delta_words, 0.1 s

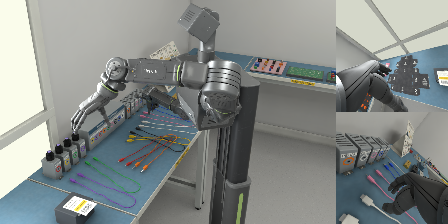R -98 1013 1949, -9 100 2, 26 0 97, 30, tips 12 18 105, 20 61 105, 5 61 105, -8 34 56, -18 33 50. L -227 548 954, 0 100 0, 96 0 29, 81, tips 13 10 103, 18 -89 104, 3 -90 105, -11 -90 102, -24 -88 86. Base. Camera 1896, 0 46 89, 100 -1 0

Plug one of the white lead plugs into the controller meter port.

R left 6 down 10 open 1t500500500i500500500m500500500r500500500l499500500 L right 0 tipaway 0 B500500500
